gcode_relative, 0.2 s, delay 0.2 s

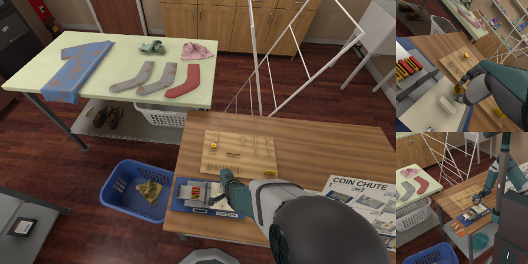R 79 487 68, 0 0 -100, 7 100 0, 11, tips 11 28 124, 18 64 125, 6 45 69. Base. Head 85 55. Camera -53 245 825, 5 57 -82, 100 -9 0

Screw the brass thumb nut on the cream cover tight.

G91 G1 X0.0 Y0.0 Z0.0 A0.0 B0.0 C0.0 S16.3
M100 (thumb) -1.4 -11.4 2.6
M100 (index) -1.1 11.4 2.1
